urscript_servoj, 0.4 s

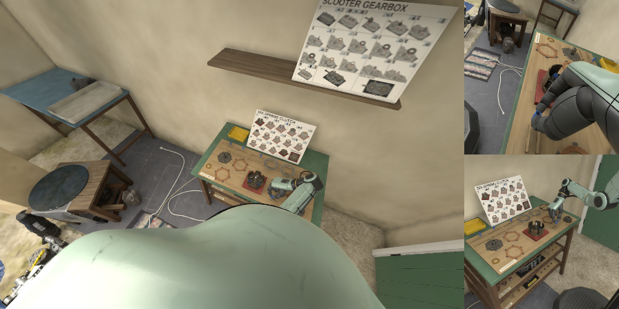R joints 22 16 72 35 -105 -89, 469 -58 96, -21 5 -98, 24 97 0, 0, tips 20 44 148, 22 71 150, 8 54 78, -13 50 69. Torso joints 829. Base. Camera 52 19 986, 53 25 -81, 43 -90 0
servoj([0.3887, 0.2855, 1.2629, 0.6121, -1.8332, -1.5581])
rq_move(255)
set_thumb([0.020, 0.044, 0.148])
set_index([0.022, 0.071, 0.150])
set_middle([0.008, 0.054, 0.078])
set_ring([-0.013, 0.050, 0.069])
set_torso([0.829])
set_base([0.000, 0.000, 0.0000])

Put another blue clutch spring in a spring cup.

servoj([0.1924, 0.3289, 1.2874, 0.6421, -1.8680, -1.4753])
rq_move(254)
set_thumb([0.020, 0.049, 0.147])
set_index([0.022, 0.067, 0.148])
